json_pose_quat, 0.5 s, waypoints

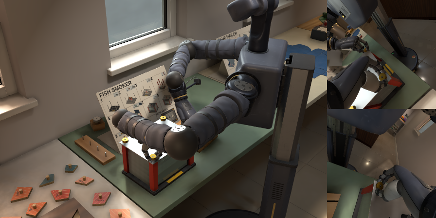R 264 109 186, 0 -1 -100, -77 64 0, 17, tips 16 30 124, 24 62 126, 6 63 126, -10 40 59, -21 40 53. L 351 313 185, 0 -1 -100, 62 78 0, 17, tips 17 -31 124, 24 -63 125, 6 -64 125, -10 -40 60, -21 -40 54. Base. Camera -74 1307 1062, 30 -79 -53, -94 -35 -1
{"right": {"position": [0.264, 0.109, 0.186], "rotation": [0.002, 0.426, -0.905, 0.002], "gripper": 0.017, "thumb": [0.016, 0.030, 0.124], "index": [0.024, 0.062, 0.126], "middle": [0.006, 0.063, 0.126], "ring": [-0.010, 0.040, 0.059], "little": [-0.021, 0.040, 0.053]}, "left": {"position": [0.351, 0.313, 0.185], "rotation": [0.003, 0.331, 0.944, -0.002], "gripper": 0.017, "thumb": [0.017, -0.031, 0.124], "index": [0.024, -0.063, 0.125], "middle": [0.006, -0.064, 0.125], "ring": [-0.010, -0.040, 0.060], "little": [-0.021, -0.040, 0.054]}, "base": [0.000, 0.000, 0.000]}

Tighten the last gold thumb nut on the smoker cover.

{"right": {"position": [0.264, 0.109, 0.185], "rotation": [0.000, -0.002, -1.000, 0.000], "gripper": 0.002, "thumb": [0.017, 0.043, 0.121], "index": [0.022, 0.054, 0.123], "middle": [0.006, 0.056, 0.123], "ring": [-0.010, 0.041, 0.057], "little": [-0.021, 0.041, 0.052]}, "left": {"position": [0.352, 0.311, 0.184], "rotation": [-0.001, 0.704, 0.710, 0.000], "gripper": 0.002, "thumb": [0.015, -0.045, 0.120], "index": [0.023, -0.059, 0.124], "middle": [0.006, -0.058, 0.123], "ring": [-0.010, -0.042, 0.057], "little": [-0.022, -0.042, 0.051]}}
